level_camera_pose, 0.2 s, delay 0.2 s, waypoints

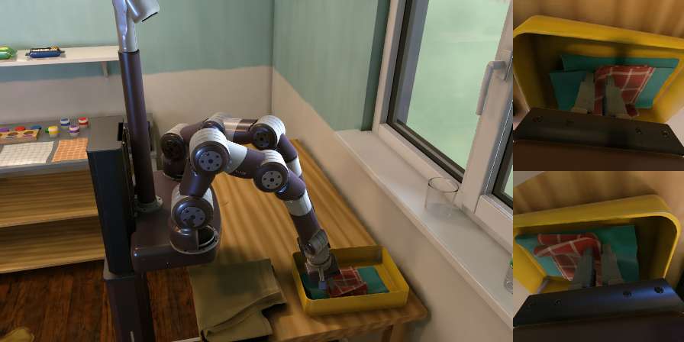R 235 1017 1077, 28 94 16, -94 31 -13, 15. L 225 1018 1178, 32 95 -7, 94 -31 13, 17. Base. Camera 1074, 1 49 87, 100 -1 0
R559754519528594516406531487015 L556754545532595493594469513017 B500500500

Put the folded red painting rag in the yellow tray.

R557754519528595516406530487016 L554754545531595492595470513016 B500500499
